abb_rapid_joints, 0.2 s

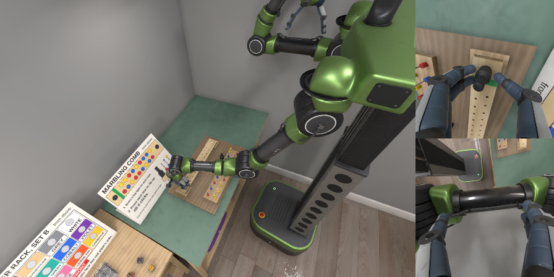R joints 0 78 130 0 112 0, 260 -219 1526, 0 0 -100, 100 0 0, 126, tips 0 -75 146, 12 74 147, -12 74 147. L joints 24 24 64 8 -61 162, 587 444 858, -21 -3 -98, 97 15 -21, 33, tips 0 25 145, 12 -24 146, -12 -24 147. Torso joints 726. Base. Camera 77 759 1898, 42 -50 -76, -83 -55 -9
T_ROB_R: MoveAbsJ [-0.4,78.5,129.9,-0.2,111.7,0.2], vmax, fine, tool0;
T_ROB_R: g_MoveTo 126.1;
T_ROB_R: Set_thumb [0.0,-74.8,145.6];
T_ROB_R: Set_index [11.5,73.6,146.7];
T_ROB_R: Set_middle [-11.5,73.6,146.7];
T_ROB_L: MoveAbsJ [24.4,24.3,63.8,8.2,-61.1,162.1], vmax, fine, tool0;
T_ROB_L: g_MoveTo 32.5;
T_ROB_L: Set_thumb [0.0,25.4,145.2];
T_ROB_L: Set_index [11.5,-24.2,146.3];
T_ROB_L: Set_middle [-11.5,-24.4,146.6];
Set_torso [726.2];
Set_base [0.0,0.0,0.0];

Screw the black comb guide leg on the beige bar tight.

T_ROB_L: MoveAbsJ [24.4,24.2,63.8,8.2,-61.1,162.0], vmax, fine, tool0;
T_ROB_L: g_MoveTo 26.8;
T_ROB_L: Set_thumb [0.0,21.4,145.2];
T_ROB_L: Set_index [11.5,-20.2,146.3];
T_ROB_L: Set_middle [-11.5,-19.4,146.6];
